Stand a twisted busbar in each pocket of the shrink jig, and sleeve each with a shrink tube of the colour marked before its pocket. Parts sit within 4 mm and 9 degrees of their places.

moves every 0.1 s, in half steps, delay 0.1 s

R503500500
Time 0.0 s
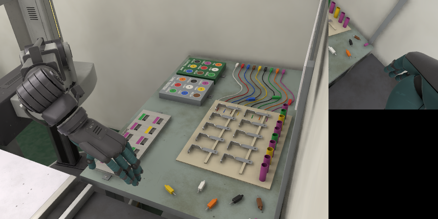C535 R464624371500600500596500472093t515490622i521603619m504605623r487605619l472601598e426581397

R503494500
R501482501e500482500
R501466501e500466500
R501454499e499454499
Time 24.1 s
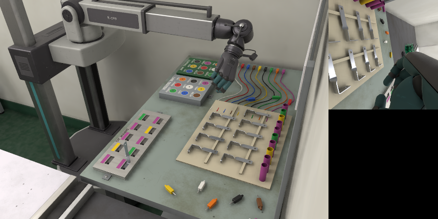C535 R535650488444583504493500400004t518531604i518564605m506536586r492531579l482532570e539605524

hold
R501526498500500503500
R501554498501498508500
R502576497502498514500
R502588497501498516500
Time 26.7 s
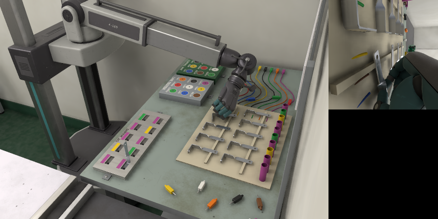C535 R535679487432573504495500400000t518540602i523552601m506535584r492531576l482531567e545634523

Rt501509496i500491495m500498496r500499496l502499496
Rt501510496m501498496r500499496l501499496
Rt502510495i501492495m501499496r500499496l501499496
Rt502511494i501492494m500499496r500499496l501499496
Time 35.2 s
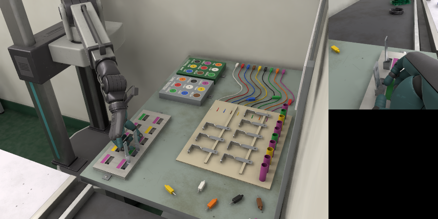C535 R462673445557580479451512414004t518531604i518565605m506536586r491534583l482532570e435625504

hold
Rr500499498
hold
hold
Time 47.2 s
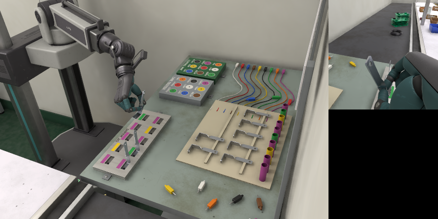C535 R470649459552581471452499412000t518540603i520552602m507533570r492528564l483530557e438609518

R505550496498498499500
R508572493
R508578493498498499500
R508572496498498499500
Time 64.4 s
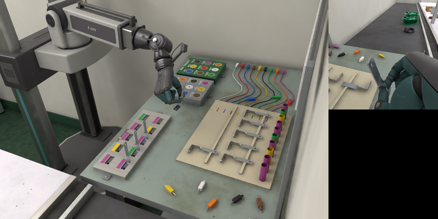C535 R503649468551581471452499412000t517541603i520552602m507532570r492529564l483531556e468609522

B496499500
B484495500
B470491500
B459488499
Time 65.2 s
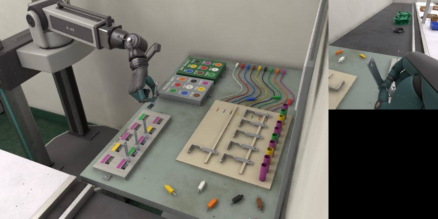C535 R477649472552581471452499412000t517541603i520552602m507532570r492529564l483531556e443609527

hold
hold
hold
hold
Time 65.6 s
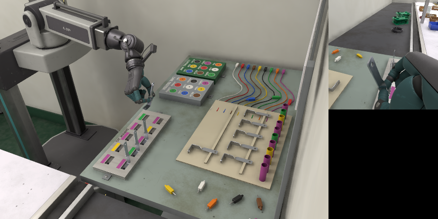C535 R477650472551581471452499412000t517541603i520552602m507532570r492529564l483531556e442609527

hold
hold
R501500498
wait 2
R504524498
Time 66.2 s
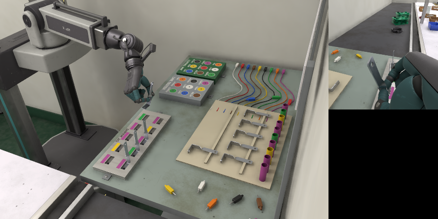C535 R476649472551581471452499412000t517541603i520552602m507532570r492529564l483531556e441609527

R505550496
R507570498499498502500
R507578498
R508570496
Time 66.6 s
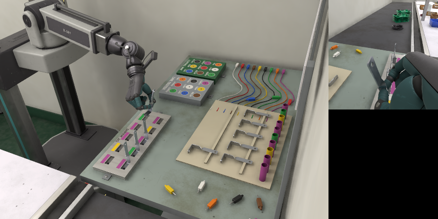C535 R477661472551581471452498412000t517541603i520552602m507532570r492529564l483531556e443620526

R507556498
R504538498502500501500
R503520500
R501510498
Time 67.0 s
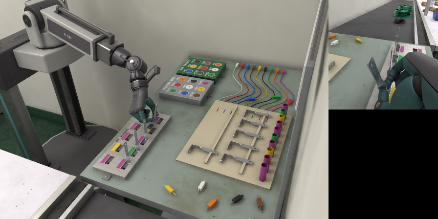C535 R478672472551581471452498412000t517541603i520552602m507532570r492529564l483531556e444628526

hold
hold
hold
R500506500
R502512501
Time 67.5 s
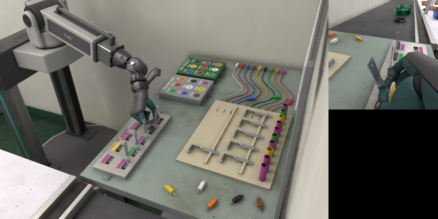C535 R478673472551581471452498412000t517541603i520552602m507532570r492529564l483531556e444628526

R503514500
R501510498
R502506497
R504502498
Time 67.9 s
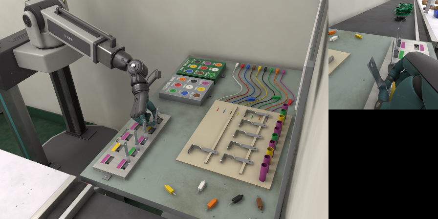C535 R478675472551581471452498412000t517541603i520552602m507532570r492529564l483531556e444630525

R505502496t503511494i502492494
R505502496
R504502498
R502504501
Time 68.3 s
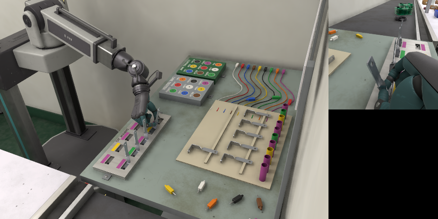C535 R479676471551581471452498412000t518541603i520552602m507532570r492529564l483531556e445630525

R504504505498500499500
R504502508500500497500
R502502504506502492500
R498504499511502488500
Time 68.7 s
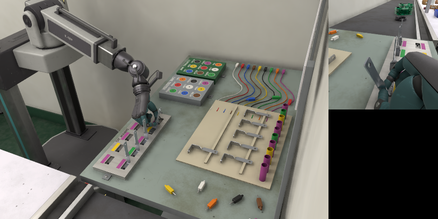C535 R480676472552580471452499412000t518541603i520553602m507532570r492529564l483531556e445631526

R497504498514502488500
R497504498513504490500
R494504498511502496500
R494504498509500502500
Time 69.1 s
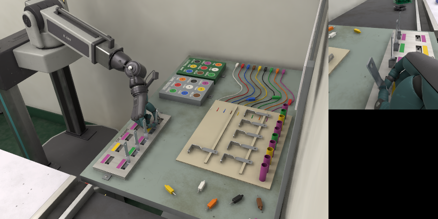C535 R479677472558578477451511414000t518541603i520553602m507532570r492529564l483531556e442629523

R497502498506502502500
R498502499
R498502499
hold
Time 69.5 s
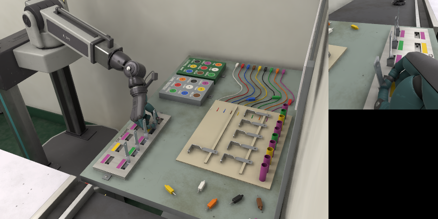C535 R478677472557580479450514415000t518541603i520553602m507532570r492529564l483531556e442629522

Rt502508495i502493495
Rt501503499i501498499r500500499
Rt500499500i500501500r500500501l501500500
Rr500500501l501500500
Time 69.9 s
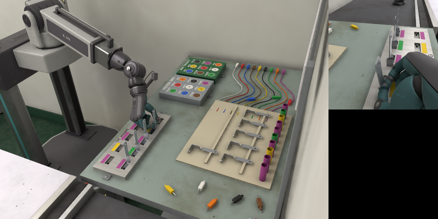C535 R478677472557580479450514415000t518540604i520554603m507532570r492529564l483531556e442629522

Rt500499499r500501500l499500500
Rt500499500i499501500r500500499l499500500
Rt500497501i499503501
Rt500493501i499509502m500500504r500500503l501499504
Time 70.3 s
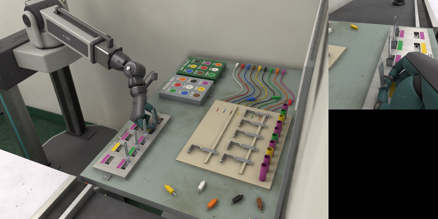C535 R478677472557580479450514415000t518538604i519555603m507532570r492529564l482531556e442629522

Rt500491501i498510502m500501507r500500507l501500508
Rt500494500i499507501m500500509r499502512l501499508
Rt500498499m500503510r499503510l500501508
Rt500501499r499503508
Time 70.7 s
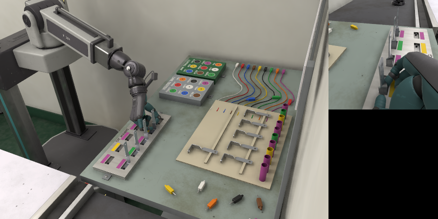C535 R478677472557580479450514415004t518530604i518565605m507534581r491530575l483531565e442629522

R500500497m500502504r499504508l500501504
R492492501m499501503r499504508
R484480505m499501503r500504506l500501504
R482474507r501500500
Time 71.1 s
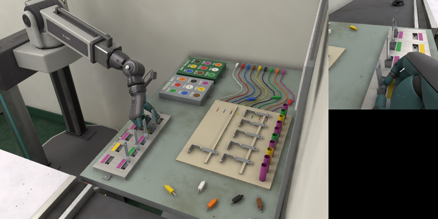C535 R476675473557580479450514415004t518531604i518565605m506535585r491534583l483531569e440627523

R484476505i500499500m500501502r501498496
R490486503r500497495
hold
R501500498
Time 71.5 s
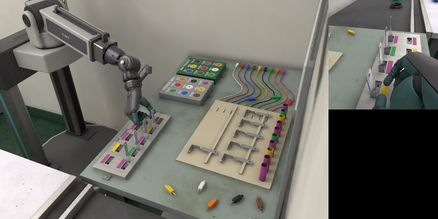C535 R474671474557580479450514415004t518531604i518564605m506536587r491531579l482532571e438624524

hold
R501496498
R501472498
R501444498
R501426498500498503500
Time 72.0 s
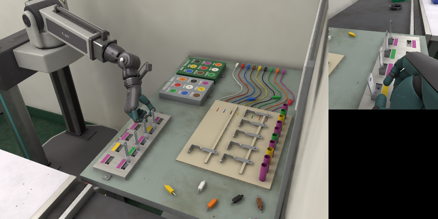C535 R474665474557580479450514415004t518531604i518564605m506536587r491531579l482532570e438618524

R504422495502496507500
R509440492503494512500
R514462488504492521500
R518480486504490528500
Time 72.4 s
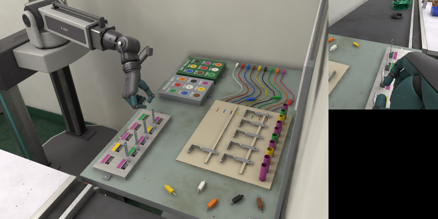C535 R475652472549585484452511413004t518531604i518564605m506536587r491531579l482532570e441606522

R521492483506488532500
R521498483507486533500
R521500483507486533500
R521498483507486533500
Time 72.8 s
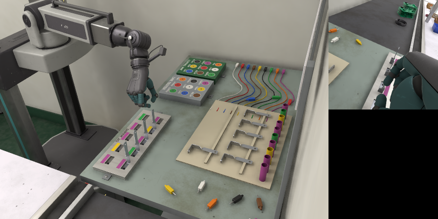C535 R479651469528596492460504409004t518531604i518564605m506536587r491531579l482532570e453602515

R521498483507488533500
R521498483506488532500
R521500483506486532500
R521500483507486533500
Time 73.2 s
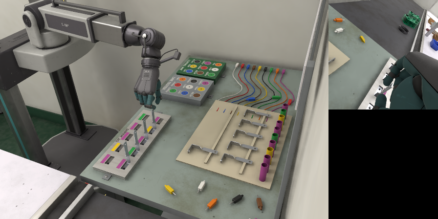C535 R482651466504600498469500405004t518531604i518564605m506536587r491531579l482532570e465600509

R519500485507488533500
R521500486507488533500
R522500484507486533500
R521500483506486535500
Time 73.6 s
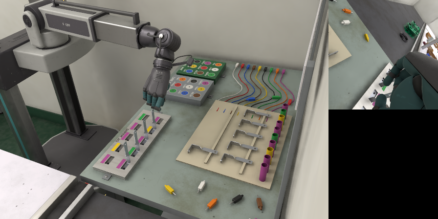C535 R486650463478598503479498402004t518531604i518564605m506536587r491531579l482532570e478601503

R519502485506486532500
R519502485506488532500
R518502486506488532500
R517500488505490526500
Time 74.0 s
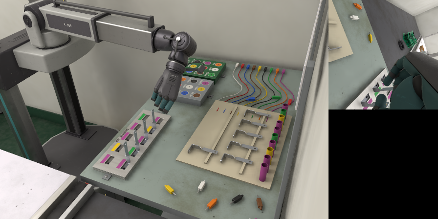C535 R489651460454589504489499401004t518531604i518564605m506536587r491531579l482532570e490604499

R512500491504492521500
R508502493503494512500
R505502496502496507500
hold
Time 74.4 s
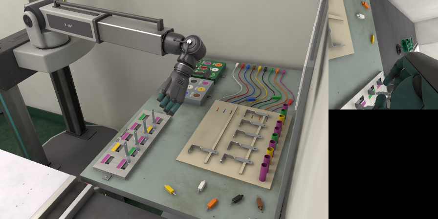C535 R490651459445583504494500400004t518531604i518564605m506536587r491531579l482532570e495605498

R501500498499500502500
hold
hold
B501500500
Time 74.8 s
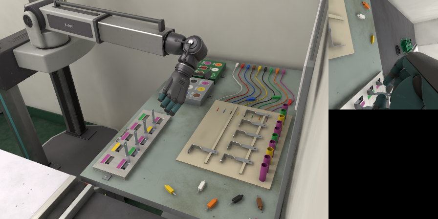C535 R490650458444583503494500400004t518531604i518564605m506536587r491531579l482532570e496606498

B509499500
B523497500
B537495500
B545494500
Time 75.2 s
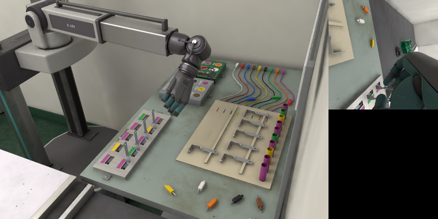C535 R498650454444583503494500400004t518531604i518564605m506536587r491531579l482532570e504606492

B545495500
R497498500 B539496500
B527497500
B512498500
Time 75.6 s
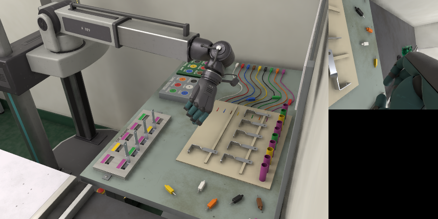C535 R513651443444583503494500400004t518531604i518564605m506536587r491531579l482532570e517606483

hold
hold
hold
hold
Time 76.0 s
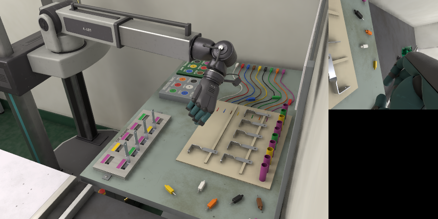C535 R512650444444583503494500400004t518531604i518564605m506536587r491531579l482532570e518606483

hold
hold
hold
R500526500499500504500
R501554498501500508500
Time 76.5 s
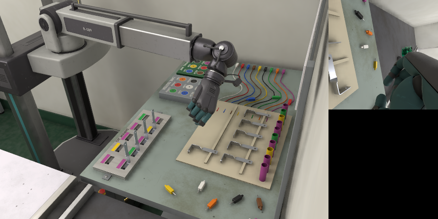C535 R512653444443582503494499400004t518531604i518564605m506536587r491531579l482532570e518608483

R501574498502500514500
R500586497501500516500
R501586498500498513500
R501578498502498511500
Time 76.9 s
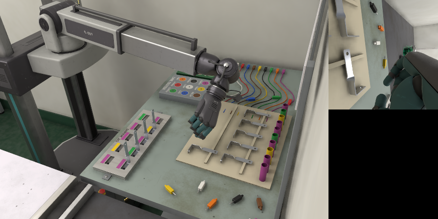C535 R512668443435576503494500400004t518531604i518564605m506536587r491531579l482532570e522625482

R500556500501500508500
R500534500
R500514500
R500506500
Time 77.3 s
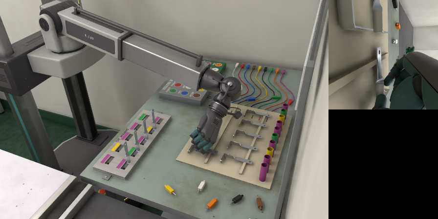C535 R512679444432573504495500400004t518531604i518564605m506536587r491531579l482532570e524634482

hold
hold
hold
Rt500503500i501497499
Rt500504500i501495499
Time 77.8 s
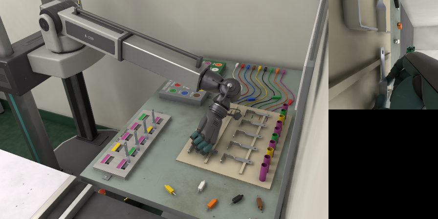C535 R512679444432573504495500400003t518532604i518564605m506536587r491531579l482532570e524634482

Rt500504500
Rt500503500i500496499
Ri500496499
Rt500502500i501496499
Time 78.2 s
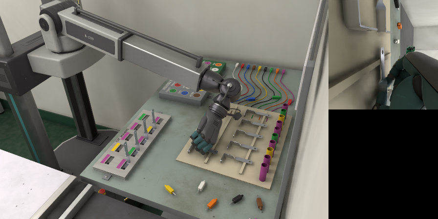C535 R512679444432573504495500400000t518537604i519557603m506536587r491531579l482532570e524634482

Rt500503500i501496499
Rt500503500i501496499
Rt500500499i500499500
Rt500504496i500496497m500499497r500499496l500500498
